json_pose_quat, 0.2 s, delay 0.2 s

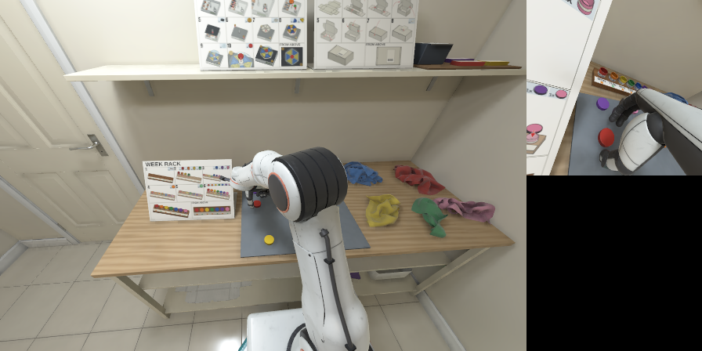R 669 130 53, 1 -1 -100, 85 -53 1, 64, tips 21 23 176, 34 109 178, 9 109 178, -14 57 94, -31 55 85. Base. Camera 27 150 736, 77 -7 -63, -9 -100 0
{"arm": {"position": [0.669, 0.130, 0.053], "rotation": [0.004, 0.874, 0.485, 0.001], "gripper": 0.064, "thumb": [0.021, 0.023, 0.176], "index": [0.034, 0.109, 0.178], "middle": [0.009, 0.109, 0.178], "ring": [-0.014, 0.057, 0.094], "little": [-0.031, 0.055, 0.085]}, "base": [0.000, 0.000, 0.000]}

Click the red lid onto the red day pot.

{"arm": {"position": [0.669, 0.129, 0.050], "rotation": [0.003, 0.875, 0.484, 0.002], "thumb": [0.021, 0.024, 0.176], "middle": [0.009, 0.110, 0.178], "little": [-0.030, 0.055, 0.085]}}
